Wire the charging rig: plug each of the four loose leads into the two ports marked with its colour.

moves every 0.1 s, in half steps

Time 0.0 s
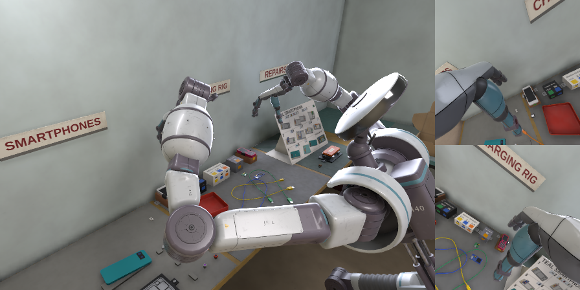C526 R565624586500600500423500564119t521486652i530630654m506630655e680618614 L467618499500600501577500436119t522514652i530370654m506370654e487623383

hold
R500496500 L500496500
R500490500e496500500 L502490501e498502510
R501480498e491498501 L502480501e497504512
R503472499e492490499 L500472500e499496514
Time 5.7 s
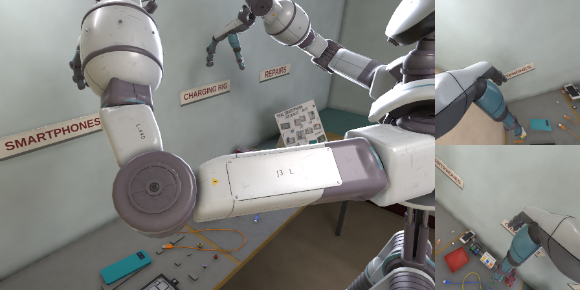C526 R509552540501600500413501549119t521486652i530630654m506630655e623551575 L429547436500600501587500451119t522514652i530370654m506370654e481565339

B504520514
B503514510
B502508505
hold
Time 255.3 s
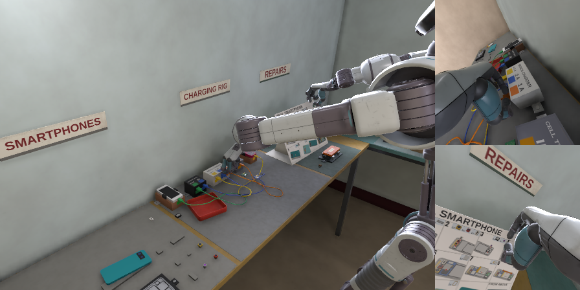C526 R647635672484596521454474585004t524541633i527576636m509554593e771552602 L520695571490599494560511579002t523458633i528427636m509444579e536605491

L502500501t499500500i500499500
L502498501t500501500
L506500496t500501500i500499500
L510500491499498497500t500502500
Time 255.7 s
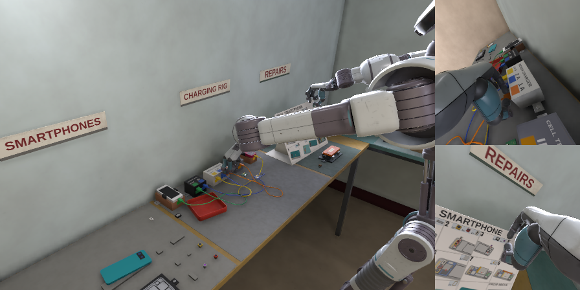C526 R647635673484597521454474585004t524541633i527576636m509554593e771552602 L521695571490599493560511579005t522460633i528425637m509444579e536605490

L517502485t500505499i500496499
L521502480497496497500t501505500i499494499m500501506e493500491
L518502481497498497500t502502500m500502509e495500491
L512500487499498497500t501499501i499499500m500502509e496500494
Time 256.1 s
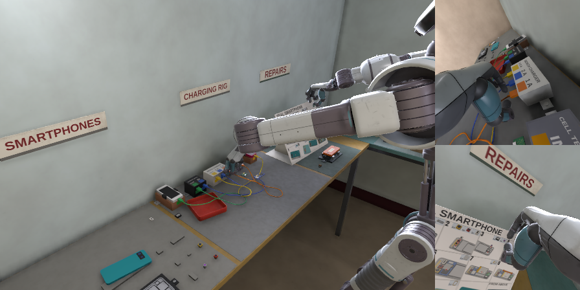C526 R647635673484597521454474585004t524541633i527576636m509554593e771552602 L525695567493599492559511580011t523464633i527419636m509446586e535606489

L507500494t501499500m500500507
Lm500499505
hold
hold
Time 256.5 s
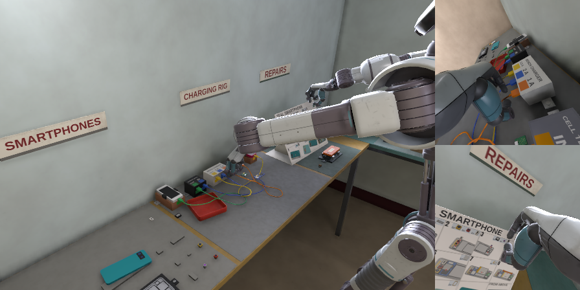C526 R647635673484597521454474585004t524541633i527576636m509554593e771552602 L525695567493599492559510580010t524463633i526420636m509445592e535606488

hold
L497502501498500499500t500498500i500504499
Lt500496500i500506499
L497500501i500505500
